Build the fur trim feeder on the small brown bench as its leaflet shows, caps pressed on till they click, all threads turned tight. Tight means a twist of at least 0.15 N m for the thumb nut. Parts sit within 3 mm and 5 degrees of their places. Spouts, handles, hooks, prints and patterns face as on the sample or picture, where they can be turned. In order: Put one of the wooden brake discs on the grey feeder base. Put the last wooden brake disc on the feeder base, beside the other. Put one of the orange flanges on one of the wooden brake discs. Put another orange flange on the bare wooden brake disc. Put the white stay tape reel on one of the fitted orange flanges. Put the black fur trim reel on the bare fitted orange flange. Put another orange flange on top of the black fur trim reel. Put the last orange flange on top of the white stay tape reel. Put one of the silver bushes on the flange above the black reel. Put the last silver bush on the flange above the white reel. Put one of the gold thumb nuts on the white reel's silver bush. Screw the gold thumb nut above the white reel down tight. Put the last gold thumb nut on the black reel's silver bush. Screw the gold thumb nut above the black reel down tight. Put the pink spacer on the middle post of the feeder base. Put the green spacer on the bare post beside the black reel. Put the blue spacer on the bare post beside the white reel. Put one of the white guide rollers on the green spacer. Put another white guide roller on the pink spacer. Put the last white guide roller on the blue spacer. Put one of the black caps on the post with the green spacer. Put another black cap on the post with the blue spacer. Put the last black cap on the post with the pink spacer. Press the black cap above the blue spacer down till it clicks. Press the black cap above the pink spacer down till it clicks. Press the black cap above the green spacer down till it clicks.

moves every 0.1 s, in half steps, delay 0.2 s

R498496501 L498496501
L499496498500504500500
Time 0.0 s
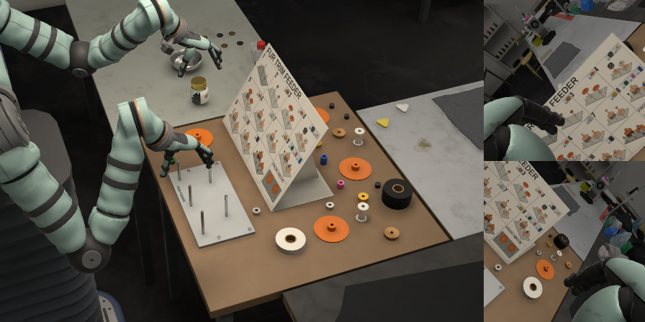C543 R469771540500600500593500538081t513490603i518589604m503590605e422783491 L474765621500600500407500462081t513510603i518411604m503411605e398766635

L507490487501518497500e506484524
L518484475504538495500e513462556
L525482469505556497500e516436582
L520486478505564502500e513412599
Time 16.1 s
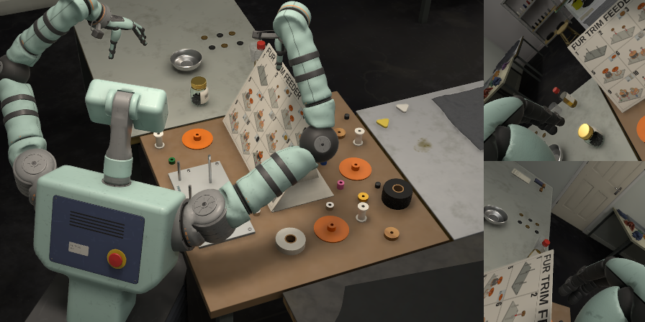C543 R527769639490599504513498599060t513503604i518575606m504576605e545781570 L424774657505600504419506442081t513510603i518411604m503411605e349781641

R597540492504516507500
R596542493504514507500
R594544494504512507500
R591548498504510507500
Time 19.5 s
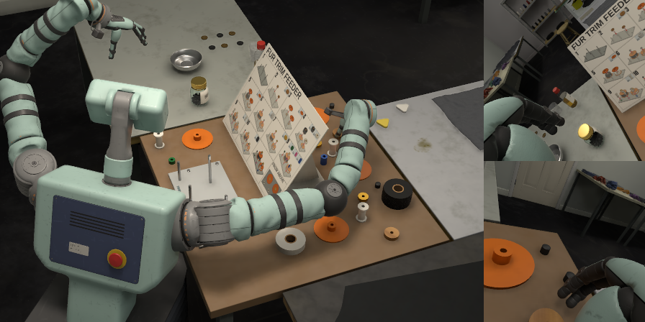C543 R573849664470594518540495592046t513510605i518569606m504568605e554823566 L424774657505600504419506442081t513510603i518411604m503411605e349781641

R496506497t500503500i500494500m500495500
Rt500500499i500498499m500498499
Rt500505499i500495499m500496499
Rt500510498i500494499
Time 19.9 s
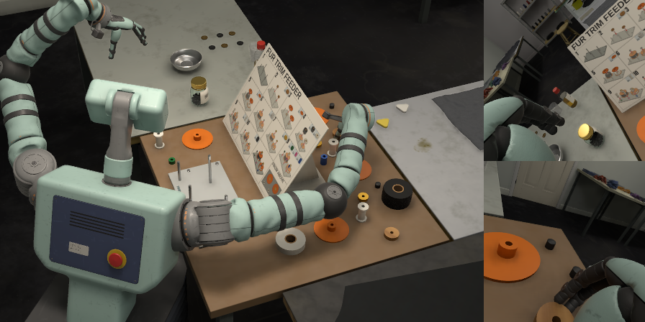C543 R572852664470594518539495592033t513516605i518562606m504562606e554824566 L424774657505600504419506442081t513510603i518411604m503411605e349781641

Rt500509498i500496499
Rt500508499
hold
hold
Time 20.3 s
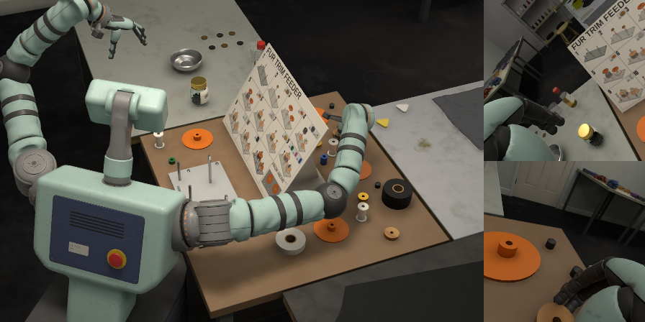C543 R572852664470594518539495592032t513516604i518560605m503561605e554824566 L424774657505600504419506442081t513510603i518411604m503411605e349781641

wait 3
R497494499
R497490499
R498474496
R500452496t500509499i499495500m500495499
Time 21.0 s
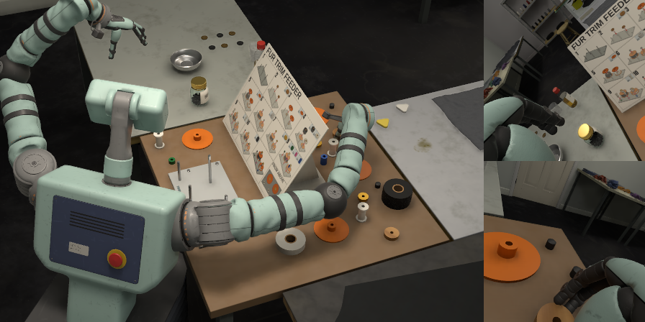C543 R572852665470594518540495592032t513516604i518560605m503561605e554824566 L424774657505600504419506442081t513510603i518411604m503411605e349781641

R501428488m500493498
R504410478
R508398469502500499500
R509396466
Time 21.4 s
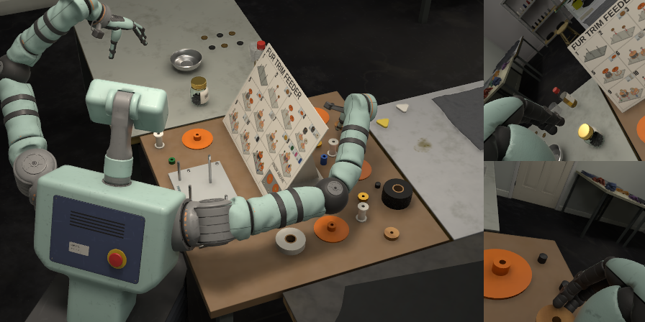C543 R573838662470594518540495592029t513518605i517557605m503562606e554818565 L424774657505600504419506442081t513510603i518411604m503411605e349781641

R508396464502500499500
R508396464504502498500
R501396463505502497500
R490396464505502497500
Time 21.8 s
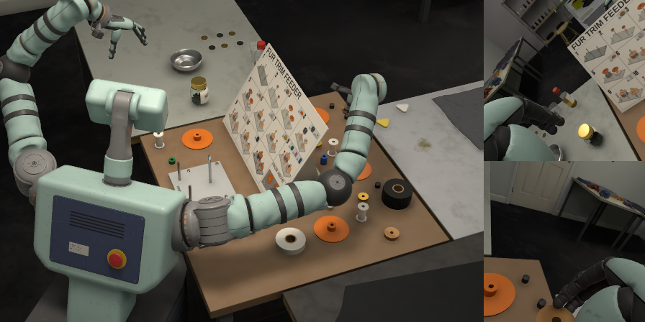C543 R575819656471594519540493591029t513518605i517557605m503562606e555811563 L424774657505600504419506442081t513510603i518411604m503411605e349781641

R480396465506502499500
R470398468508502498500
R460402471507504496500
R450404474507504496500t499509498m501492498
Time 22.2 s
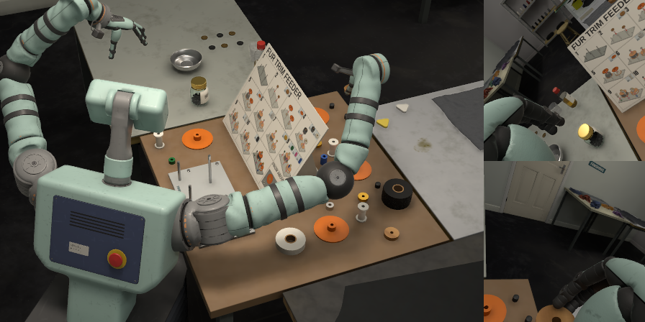C543 R572794648473593525542488590029t513518605i517557605m503562606e554800560 L424774657505600504419506442081t513510603i518411604m503411605e349781641

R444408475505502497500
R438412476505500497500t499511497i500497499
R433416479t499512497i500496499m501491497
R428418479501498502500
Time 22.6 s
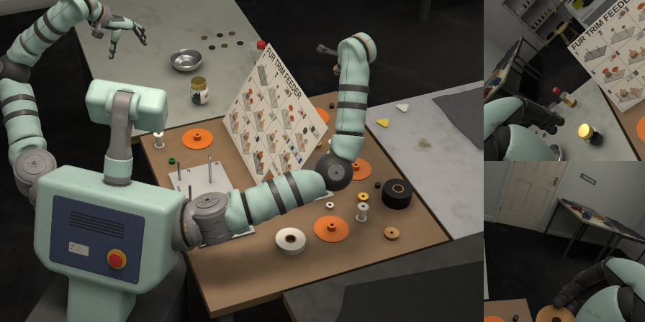C543 R563776643476593529543483589029t513518604i517557605m503562606e553794560 L424774657505600504419506442081t513510603i518411604m503411605e349781641

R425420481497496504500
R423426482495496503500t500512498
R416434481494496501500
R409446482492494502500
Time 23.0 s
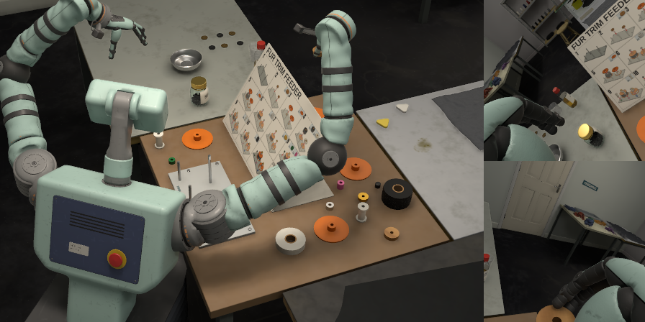C543 R545757639475593528542484589029t512518604i517557605m504562606e547782565 L424774657505600504419506442081t513510603i518411604m503411605e349781641

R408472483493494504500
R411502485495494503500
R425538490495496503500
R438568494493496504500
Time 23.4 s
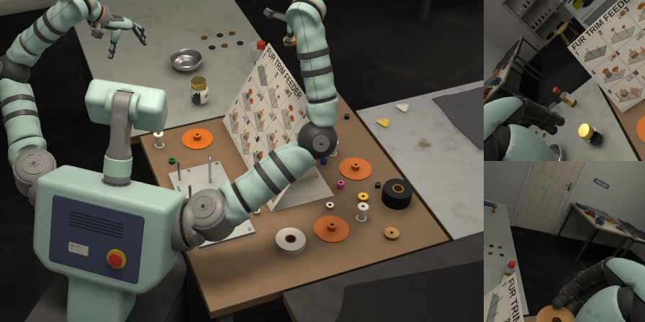C543 R528751636473594523539489591029t512518604i517557605m504562606e543775567 L424774657505600504419506442081t513510603i518411604m503411605e349781641

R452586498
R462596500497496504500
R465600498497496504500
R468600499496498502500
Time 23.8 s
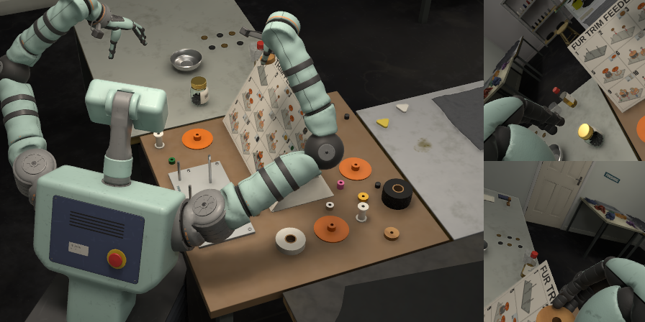C543 R515767635471594519537493593029t512518604i517557605m504562606e547780564 L424774658505600504419506442081t513510603i518411604m503411605e349781641

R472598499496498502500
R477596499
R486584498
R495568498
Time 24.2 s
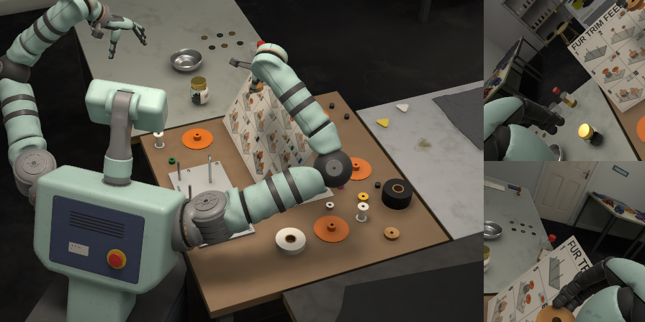C543 R508789635470594517536495593029t512518604i517557605m504562606e552789558 L424774657505600504419506442081t513510603i518411604m503411605e349781641

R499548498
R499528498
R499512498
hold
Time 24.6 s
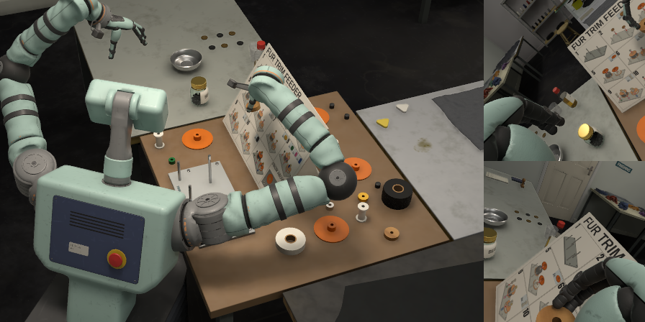C543 R507803635469594517536495593029t512518604i517557605m504562606e555794553 L424774657505600504419506442081t513510603i518411604m503411605e349781641

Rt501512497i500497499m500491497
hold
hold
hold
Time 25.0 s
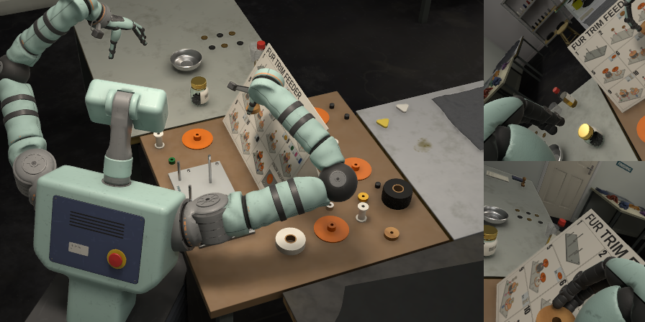C543 R507805635469594516536495593029t513518604i518557605m504562606e555795552 L424774657505600504419506442081t513510603i518411604m503411605e349781641

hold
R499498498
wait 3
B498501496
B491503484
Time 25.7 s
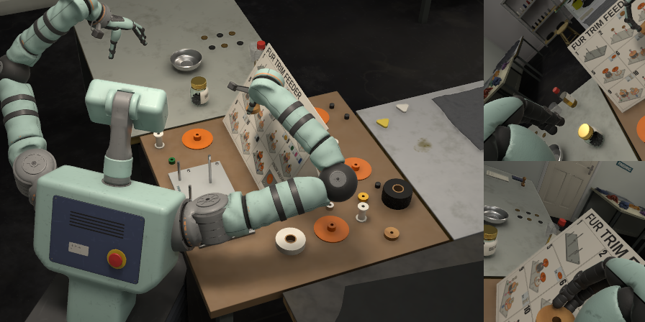C543 R507805635469594516536495593029t513518604i518557605m503561606e555795552 L424774657505600504419506442081t513510603i518411604m503411605e349781641

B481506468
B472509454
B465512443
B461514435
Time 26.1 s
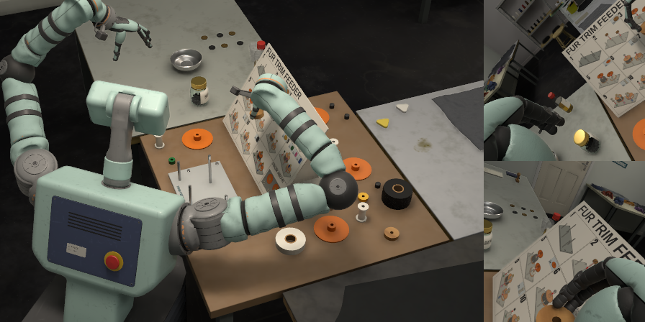C543 R511805628470594517540496591029t513518604i518557605m503561606e554795541 L429775655505600503416506446081t513510603i518411604m503411605e352781641

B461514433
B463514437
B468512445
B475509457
